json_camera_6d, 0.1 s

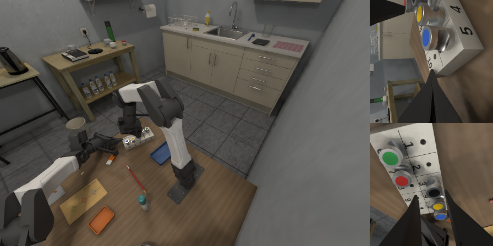R -244 56 776, -21 78 58, 52 60 -61, 35. L -340 89 791, 42 -28 86, -19 90 39, 0. Camera 649, 0 -71 -70
{"right": {"position": [-0.244, 0.056, 0.776], "rotation": [0.829, -0.171, 0.532, 0.517, 0.596, -0.614], "gripper": 0.035}, "left": {"position": [-0.340, 0.089, 0.791], "rotation": [0.888, 0.325, -0.326, -0.189, 0.902, 0.387], "gripper": 0.000}}

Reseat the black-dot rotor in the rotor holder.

{"right": {"position": [-0.244, 0.065, 0.780], "rotation": [0.829, -0.171, 0.532, 0.517, 0.596, -0.614], "gripper": 0.035}, "left": {"position": [-0.341, 0.089, 0.791], "rotation": [0.888, 0.325, -0.326, -0.189, 0.903, 0.387], "gripper": 0.000}}
